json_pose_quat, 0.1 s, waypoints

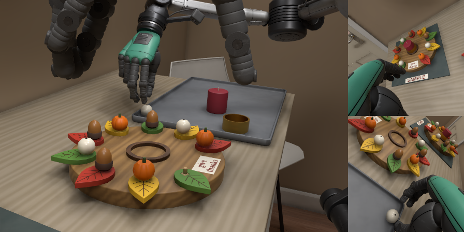R 522 -267 55, 0 1 -100, 24 97 1, 34, tips 15 23 124, 24 71 125, 6 71 126, -10 40 66, -22 39 60. L 440 269 232, 0 0 -100, -100 0 0, 96, tips 15 12 123, 21 -106 124, 4 -106 125, -13 -107 122, -28 -104 102. Base. Camera 416 530 282, 4 -95 -32, -100 -7 6
{"right": {"position": [0.522, -0.267, 0.055], "rotation": [0.001, -0.120, -0.993, -0.003], "gripper": 0.034, "thumb": [0.015, 0.023, 0.124], "index": [0.024, 0.071, 0.125], "middle": [0.006, 0.071, 0.126], "ring": [-0.010, 0.040, 0.066], "little": [-0.022, 0.039, 0.060]}, "left": {"position": [0.440, 0.269, 0.232], "rotation": [0.000, 0.707, -0.707, 0.000], "gripper": 0.096, "thumb": [0.015, 0.012, 0.123], "index": [0.021, -0.106, 0.124], "middle": [0.004, -0.106, 0.125], "ring": [-0.013, -0.107, 0.122], "little": [-0.028, -0.104, 0.102]}, "base": [0.000, 0.000, 0.000]}

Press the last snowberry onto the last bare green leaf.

{"right": {"position": [0.517, -0.269, 0.037], "rotation": [0.000, -0.123, -0.992, 0.001], "middle": [0.006, 0.072, 0.126], "ring": [-0.010, 0.041, 0.065], "little": [-0.021, 0.039, 0.059]}, "left": {"position": [0.441, 0.269, 0.233]}}
